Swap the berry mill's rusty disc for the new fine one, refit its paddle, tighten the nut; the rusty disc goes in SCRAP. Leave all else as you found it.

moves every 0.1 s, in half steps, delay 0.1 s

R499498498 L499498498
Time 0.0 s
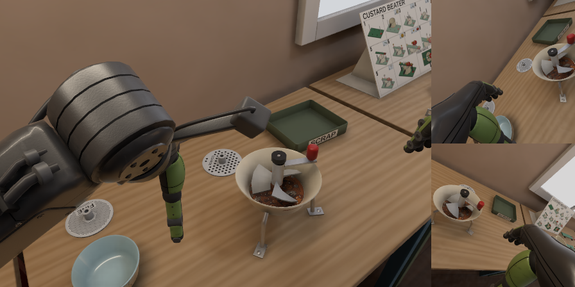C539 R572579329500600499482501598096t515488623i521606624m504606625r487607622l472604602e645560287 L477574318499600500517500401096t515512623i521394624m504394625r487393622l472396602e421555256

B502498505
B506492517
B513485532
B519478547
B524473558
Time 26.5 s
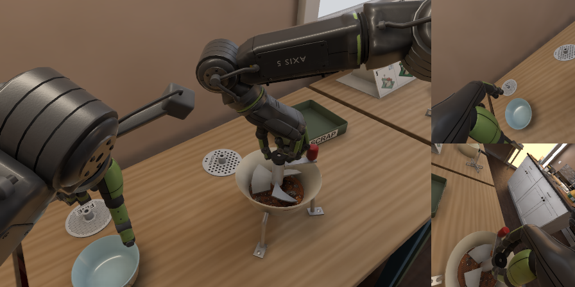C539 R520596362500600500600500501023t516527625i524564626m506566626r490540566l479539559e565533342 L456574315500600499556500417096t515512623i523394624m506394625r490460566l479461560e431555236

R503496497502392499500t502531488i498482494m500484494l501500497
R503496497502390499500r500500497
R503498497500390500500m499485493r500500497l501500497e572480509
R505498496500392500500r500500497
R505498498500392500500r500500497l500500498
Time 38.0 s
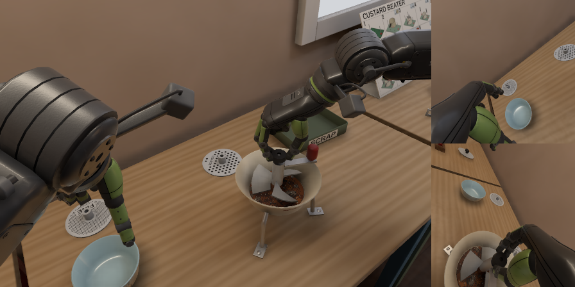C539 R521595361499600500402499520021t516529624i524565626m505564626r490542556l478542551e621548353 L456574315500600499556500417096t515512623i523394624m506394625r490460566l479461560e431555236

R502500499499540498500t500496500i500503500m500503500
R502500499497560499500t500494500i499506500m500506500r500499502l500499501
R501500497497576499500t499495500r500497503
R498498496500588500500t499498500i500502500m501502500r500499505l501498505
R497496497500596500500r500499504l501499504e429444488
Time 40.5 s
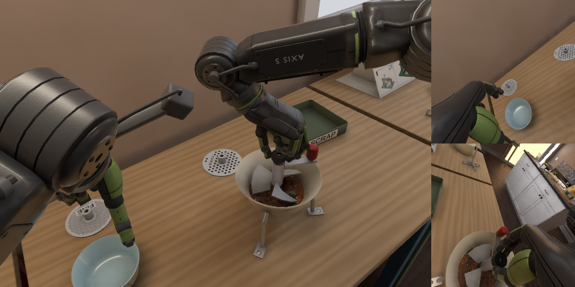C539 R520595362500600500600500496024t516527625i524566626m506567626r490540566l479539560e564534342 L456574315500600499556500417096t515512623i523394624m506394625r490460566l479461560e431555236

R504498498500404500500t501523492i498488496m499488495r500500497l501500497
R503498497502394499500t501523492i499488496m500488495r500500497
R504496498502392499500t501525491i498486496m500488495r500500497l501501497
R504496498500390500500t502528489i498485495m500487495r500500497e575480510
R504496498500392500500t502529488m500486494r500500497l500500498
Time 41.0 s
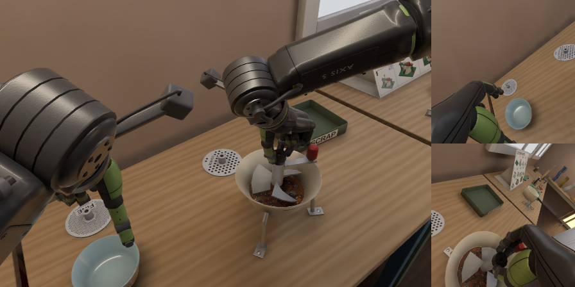C539 R520595361500600500563500578021t516529624i524565626m506565625r490540562l479540556e576527342 L456574315500600499556500417096t515512623i523394624m506394625r490460566l479461560e431555236

R504498498500392500500r500500497l500500498
R504498500502392499500i497484494l500500498e602516522
R504496500502392499500t501526490i497486495m499487495r500501497l500501498
R504496500502392499500t501528489i497485495l500501498
R504498500500398500500t501529489m500486494
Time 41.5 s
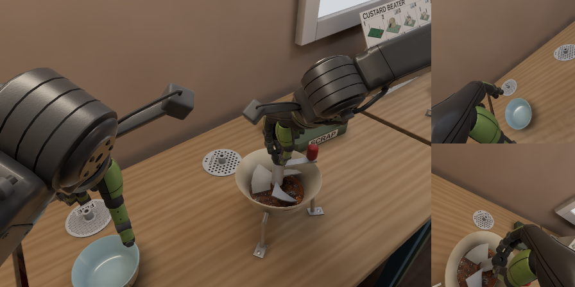C539 R520595361500600500465500593020t516530624i524565625m506565625r490541558l479541553e602529347 L456574315500600499556500417096t515512623i523394624m506394625r490460566l479461560e431555236

R504498500500404500500m500486494r499501499l500501499e576548512
R504498500500410500500
R504498500500416500500
R505498502500426500500t501528489r500502499e520560520
R503498503500454500500
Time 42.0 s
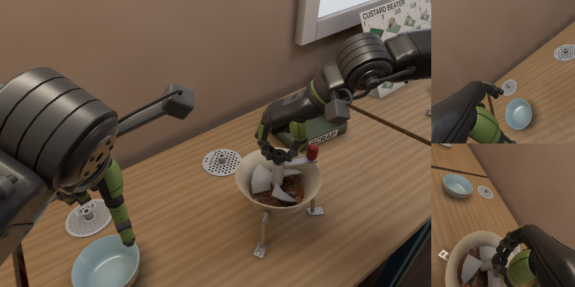C539 R521595361500600501406500533020t516531624i524566626m505565625r490542556l478542551e620543351 L456574315500600499556500417096t515512623i523394624m506394625r490460566l479461560e431555236

R503498501498484501500
hold
hold
R503498501497504499500t499514495i498491497m500492497
R503498501497508499500t500501500i500499500m500499500
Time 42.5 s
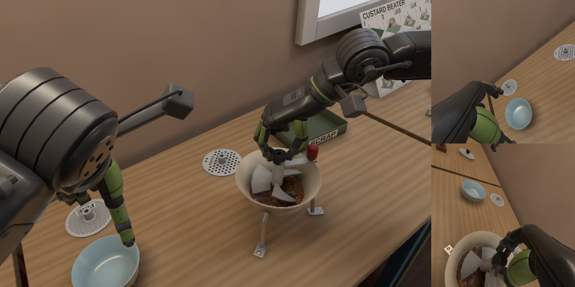C539 R521595361499600501402499519020t517530624i524566626m505565625r490543556l478542551e621548353 L456574315500600499556500417096t515512623i523394624m506394625r490460566l479461560e431555236

R503498501499522498500t500498500i500502500m500502500
R502498499499540498500t500496500i500504500m500504500
R502498499497560499500t500496500i500504500m500504500
R501498497497576499500
R498498496498588501500t499498500i500501500r500500503l500500502
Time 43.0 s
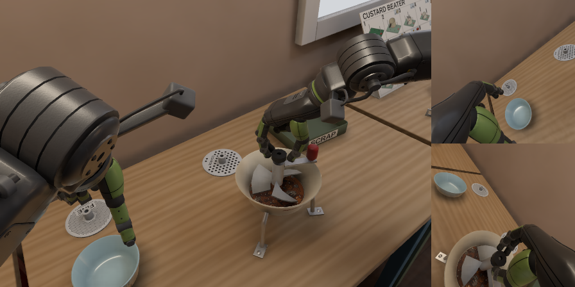C539 R521595361500600500415500553030t517526624i525571626m505570626r490543556l478542551e620544352 L456574315500600499556500417096t515512623i523394624m506394625r490460566l479461560e431555236

R497498497500598500500t499498500i499499500m501500500r500498506l501498505e429444488
R497498499500604500500r500496505l500499503
R499498498500608500500t499499500r500498505l501498505
R499500498497610499500r500501503e392462479
R499500498497610499500r500501503
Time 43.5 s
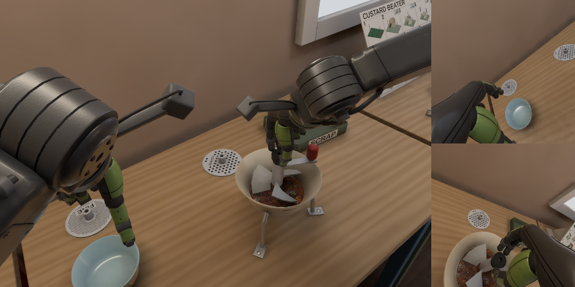C539 R521595361499600500484499599032t516524624i524570626m506570626r490540562l478540556e600532349 L456574315500600499556500417096t515512623i523394624m506394625r490460566l479461560e431555236

R501498497500610500500r500500502l500500502
R501500497498610501500e410504481
R502500499498610501500r500499501
R502498499498608501500
R503498501498608501500
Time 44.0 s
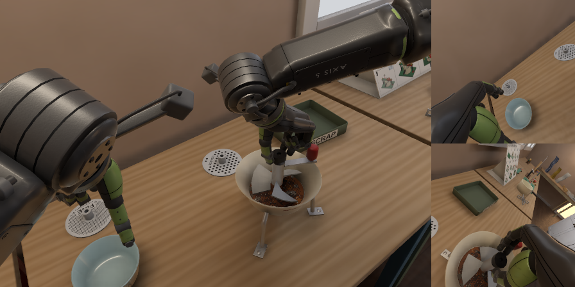C539 R520595361500600500584500554032t515524624i524570626m506570626r490540566l479539559e575530344 L456574315500600499556500417096t515512623i523394624m506394625r490460566l479461560e431555236

R503500501498608501500e450522492
R501498502500590500500e460508485
R500496500500548500500
R504498498500514500500
hold
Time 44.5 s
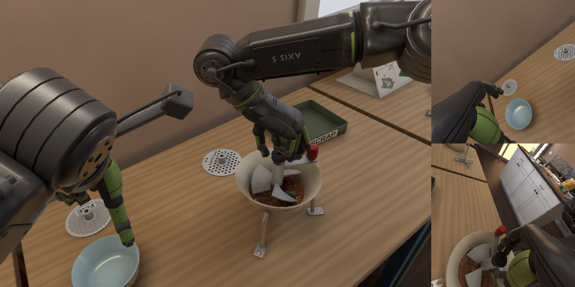C539 R520595362501600500599499484032t515524624i524570626m506570626r490540566l479539559e564534341 L456574315500600499556500417096t515512623i523394624m506394625r490460566l479461560e431555236

hold
R502498499501496502500t500509500i500493499m500490499
R500498500501492502500t500511500
R502498499500478500500t500506501i500494500m500499500
R502498499500460500500t500504499i499497499m500496498
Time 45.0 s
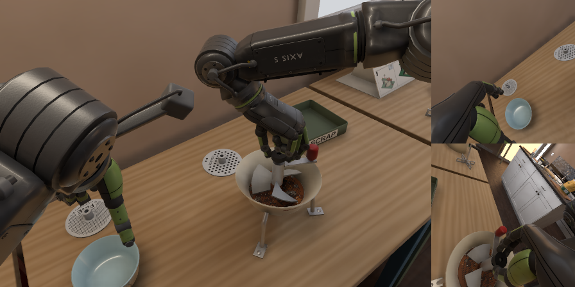C539 R520595362500600500599500489023t515528625i524566626m506567626r490540566l479539559e564534342 L456574315500600499556500417096t515512623i523394624m506394625r490460566l479461560e431555236

R502500499500430500500t501516494i499492497m500490495r500501498l500500498
R502500499500404500500t501521492i498489496m500487495r500500497l501500497e535468495
R504498498502394499500t501522492r500500497
R504496498502392499500t501524491i498488497m499486495r500500497l501501497
R504496498500392500500t501527489i498487496m499485494r500500497
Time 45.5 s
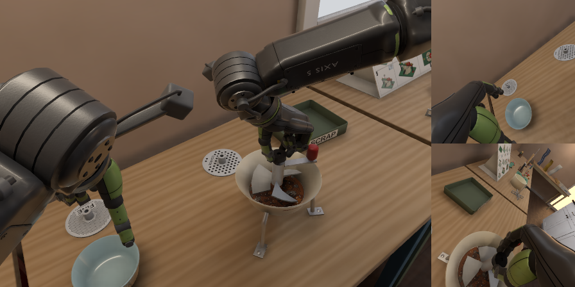C539 R520595361500600500578500563021t517530624i523565625m506566625r490540563l479539557e572527341 L456574315500600499556500417096t515512623i523394624m506394625r490460566l479461560e431555236

R504498498500392500500t501528489i498486496r500500497l500500498e584490515
R504498498502392499500r500500497l500500498
R504496498502392499500t500527489l500500498
R504496500500392500500r500501497l500501498
R504498500500392500500e604544521
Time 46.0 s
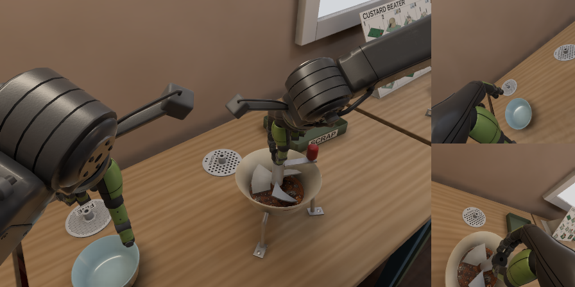C539 R520595361500600500485500599020t517530624i523565625m505566625r491540559l479540553e596527346 L456574315500600499556500417096t515512623i523394624m506394625r490460566l479461560e431555236

R504498500502396499500
R504498500502404499500t499527489r499501499l500501499
R505498502500410500500
R503498503500416500500
R503498501500426500500m500484493r500502499e519554518
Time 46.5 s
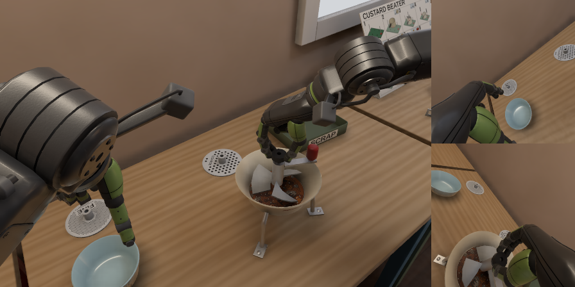C539 R521595361500600501415500553020t517531624i523565625m505566625r490542556l478542551e618541351 L456574315500600499556500417096t515512623i523394624m506394625r490460566l479461560e431555236

R503496501498454501500
hold
R503498501
Rt498527489
Rt498520492i499489496m500488495
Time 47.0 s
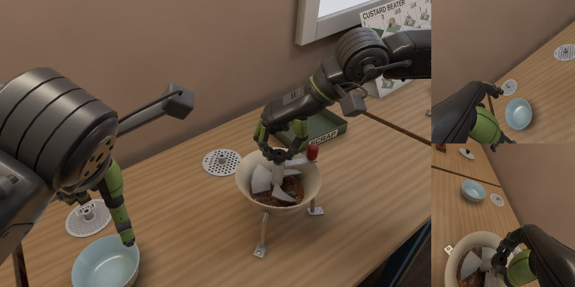C539 R521595361499600501402499519020t517531624i523565625m505566625r490543556l478542551e621548353 L456574315500600499556500417096t515512623i523394624m506394625r490460566l479461560e431555236

R503498501499504498500t499507498i500496499m500496499
R503498501499506498500t500499500i500501500m500501500
R503498501497506499500t500497500i499503500m500503500
R502498499497512499500t500496500i499505500m500504500
R502500499499540498500
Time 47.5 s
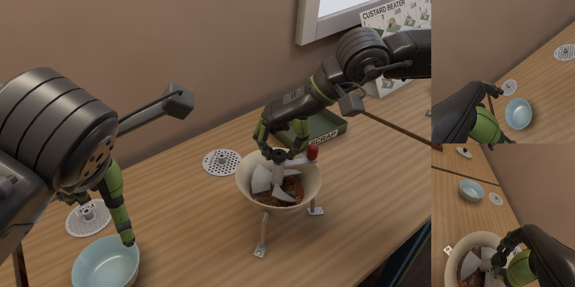C539 R521595361499600500403499523026t517528624i524568626m505569626r490543556l478542551e621548353 L456574315500600499556500417096t515512623i523394624m506394625r490460566l479461560e431555236

R501500497499568498500m500501500
R498498496498584501500
R498496496498590501500t499498500i500499500r500498504l501498502
R499496498500594500500m501500500r500499503l500499503e431446487
R497498499500598500500r500498507l500498506
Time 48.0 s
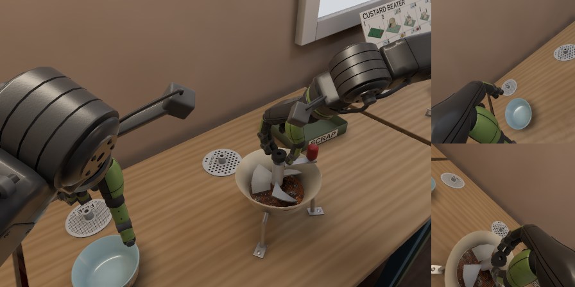C539 R521595361500600499440501580031t517525624i523570626m505570626r490542558l479541552e614539351 L456574315500600499556500417096t515512623i523394624m506394625r490460566l479461560e431555236

R497498499500600500500t499499501r500499504
R499498498500600500500l500500503e402464478
R501500497498600501500t499500500r500500502l501500502
R501500497498600501500
R500500500498600501500r500500502
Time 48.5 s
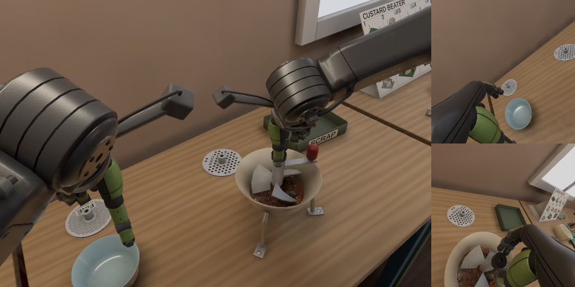C539 R520595361500600500530500595032t515523625i523570626m506570626r490541563l479539558e590528346 L456574315500600499556500417096t515512623i523394624m506394625r490460566l479461560e431555236

R500498500500600500500r500500502l500500501e422506482
R502498499500576500500
R501498497500534500500r500499501
hold
R504498500500500500500
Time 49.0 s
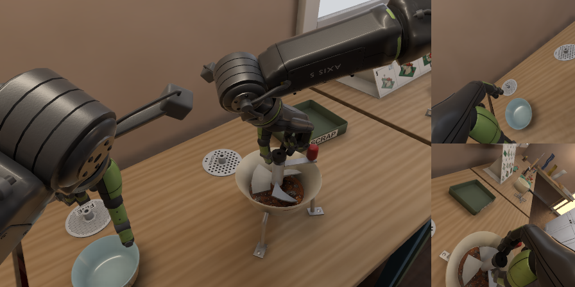C539 R520595361500600500581499559032t515523624i523570626m506570626r490540566l479539559e573530343 L456574315500600499556500417096t515512623i523394624m506394625r490460566l479461560e431555236

hold
Rt500511500i501495500m500494499
R500498500500496500500
R500498500500494500500t500504500i500494500m500494500
R502498499500494500500t500498500i500494500m500499500
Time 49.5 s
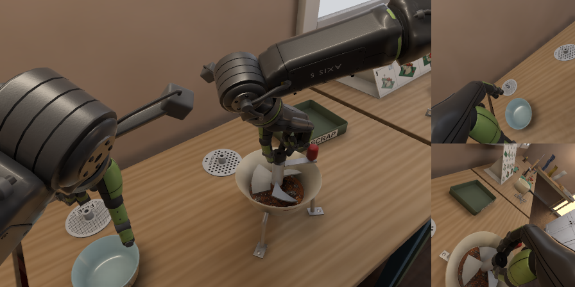C539 R520595361501600500580499560023t515529625i524566626m506567626r490540566l479539559e573530343 L456574315500600499556500417096t515512623i523394624m506394625r490460566l479461560e431555236

R504498498498474501500t501508498i499496499m500496499
R504498498500436500500t502522493i499492497m500491496r500501498l500500498
R504498498501410502500t503532488i498487495m499487494r500500497l501500497
R504498498500402500500t502526491i498490496m500490495r500500497e579494515
R504498500502402499500t501526490i498489496m500489495r500500497l501501497
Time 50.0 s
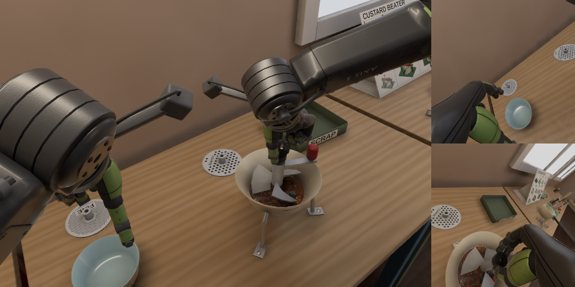C539 R520595361500600500539500592020t516530624i524564625m506566625r490540564l479539557e582529345 L456574315500600499556500417096t515512623i523394624m506394625r490460566l479461560e431555236

R504496500502402499500t501529489i498487496m500487495r500500497
R504496500500402500500t502531487i498485495m499486494r500500497l500500498
R505496502500402500500r500500497l500500498e595540516
R505494502501404502500l500500498
R505494502501406502500t501531487r500501497l500501498
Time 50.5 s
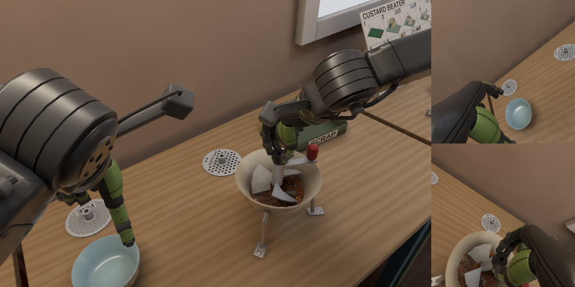C539 R520595361501600500456501590019t516530624i524564625m506566625r490540560l479540554e607534350 L456574315500600499556500417096t515512623i523394624m506394625r490460566l479461560e431555236

R505496502500408500500
R503496503500412500500
R503496503501424502500t502530488m500485494r499501499l500501499
R503496501499456503500
R503498501498486501500
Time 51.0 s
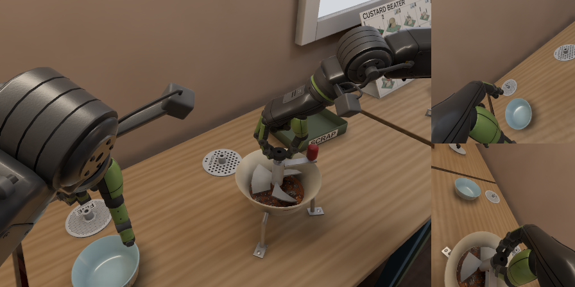C539 R521594361500600501403499524019t516531624i524564625m506566625r490541557l478542552e620548353 L456574315500600499556500417096t515512623i523394624m506394625r490460566l479461560e431555236

Rr500502499
hold
R503496501t501527489i497487495m500486494
R503490501500506500500t500524491i498488496m500488495
R503478501500510500500t500521493i498490497m500489496
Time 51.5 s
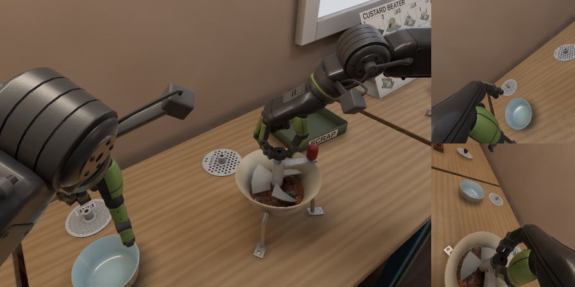C539 R521594361500600500402500522020t515531624i524565625m506566625r490543556l478542551e621549353 L456574315500600499556500417096t515512623i523394624m506394625r490460566l479461560e431555236

R509460505499516498500t500519493i498491497m500490496
R520450511499522498500t500518494
R546460523500522500500t501517495i499492498m500490496
R572476538500522500500t501516495i499493498
R588490548500524500500m499491497e567520479
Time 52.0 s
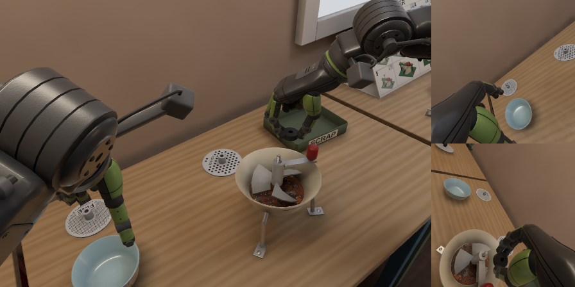C539 R528585365500600500408500538020t514530624i524564625m507567625r490543556l478542551e624546351 L456574315500600499556500417096t515512623i523394624m506394625r490460566l479461560e431555236

R592502553500524500500t502516495e566528477
R586520549500522500500e560534477
R574540543499522498500
R561564534500522500500t502515496i499494499
R552584527500522500500
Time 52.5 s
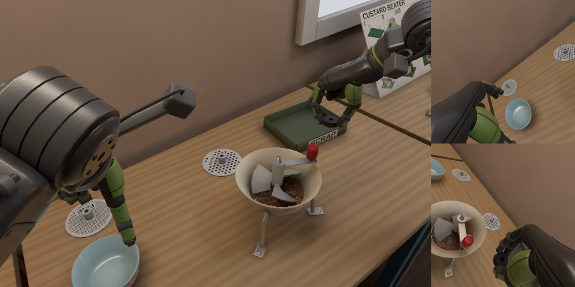C539 R549589378500600500417500556020t514530624i524564625m506567625r490543556l478542551e642554345 L457574315500600499556500417096t515512623i523394624m506394625r490460566l479461560e431555236

R546590525500522500500m500492497
R546592525500522500500
R547592527502524499500
R546592525502524499500
R543590522500522500500
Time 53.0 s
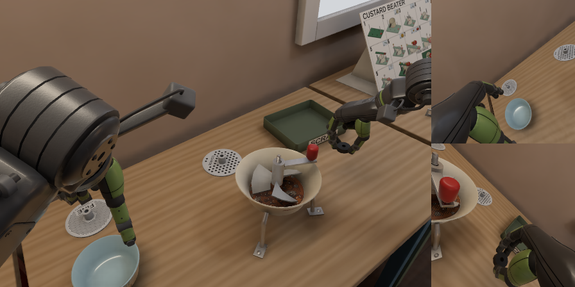C539 R564616387500600500433500574021t514530624i524565626m506567625r490543556l478542551e651566340 L456574315500600499556500417096t515512623i523394624m506394625r490460566l479461560e431555236

R538582520500520500500
R525560513502516499500
R511536506502510499500
R504514500
R501502497500502500500
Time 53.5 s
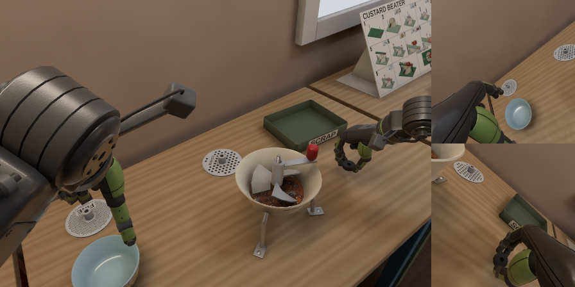C539 R571634391500600500444500583021t514530624i524565626m506567625r490543556l478542551e653571338 L457574315500600499556500417096t515512623i523394624m506394625r490460566l479461560e431555236

R499496498
hold
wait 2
R497496497
R497494497
hold
